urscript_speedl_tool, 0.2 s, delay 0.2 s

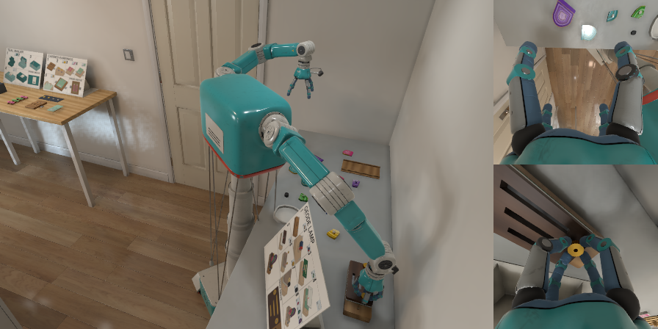R 432 993 645, 0 100 1, -43 1 -90, 22, tips 0 -18 124, 18 0 124, 0 18 124, -18 0 124. L 290 619 1557, 0 100 0, 45 0 -89, 126, tips 0 73 123, 73 0 123, 0 -73 123, -73 0 123. Base. Camera 1058, 1 57 82, 100 -2 0

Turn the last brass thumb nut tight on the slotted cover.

speedl(in_tool([0.000, 0.000, 0.000, 0.00, 0.00, 0.00]), a=5) # right
rq_move(248) # right
set_thumb([0.000, 0.023, -0.018]) # right
set_index([-0.033, 0.000, -0.027]) # right
set_middle([0.000, -0.033, -0.029]) # right
set_ring([0.032, 0.000, -0.028]) # right
speedl(in_tool([0.000, 0.000, 0.000, 0.00, 0.00, 0.00]), a=5) # left
rq_move(0) # left
set_thumb([0.000, 0.000, 0.000]) # left
set_index([0.000, 0.000, 0.000]) # left
set_middle([0.000, 0.000, 0.000]) # left
set_ring([0.000, 0.000, 0.000]) # left
set_base([0.000, 0.000, 0.00])
